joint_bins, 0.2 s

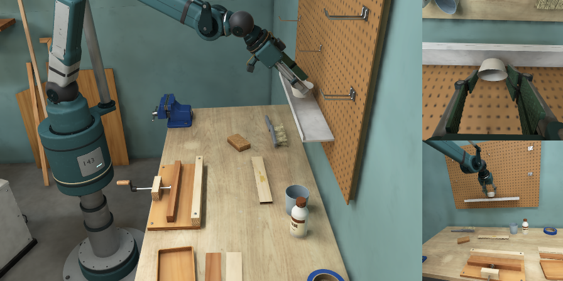R joints -25 23 114 18 50 -27, 933 502 419, 48 49 -73, -71 71 0, 77. Torso joints 249. Camera 1638 -578 992, -63 57 -53, 69 72 -6

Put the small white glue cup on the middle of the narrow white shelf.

128 129 129 128 128 128 111 128
